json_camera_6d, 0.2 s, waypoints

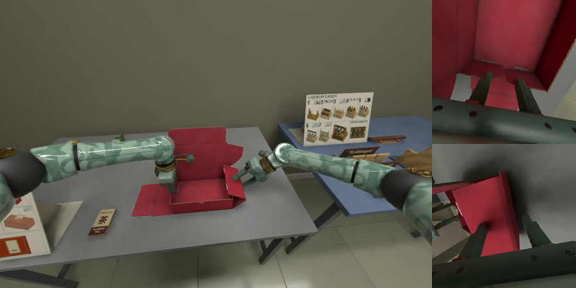R 106 161 623, -71 57 42, 70 50 50, 63. L -177 170 597, -1 76 65, 9 65 -76, 42. Base. Camera 603, 0 -76 -65
{"right": {"position": [0.106, 0.161, 0.623], "rotation": [-0.080, -0.646, 0.759, 0.704, 0.503, 0.502], "gripper": 0.063}, "left": {"position": [-0.177, 0.170, 0.597], "rotation": [0.996, -0.049, 0.074, 0.088, 0.650, -0.755], "gripper": 0.042}, "base": [0.000, 0.000, 0.000]}

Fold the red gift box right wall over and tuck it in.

{"right": {"position": [0.079, 0.158, 0.618], "rotation": [-0.089, -0.647, 0.758, 0.762, 0.445, 0.469], "gripper": 0.055}, "left": {"position": [-0.178, 0.177, 0.603], "rotation": [0.996, -0.051, 0.071, 0.087, 0.641, -0.763], "gripper": 0.044}, "base": [0.000, 0.000, 0.000]}
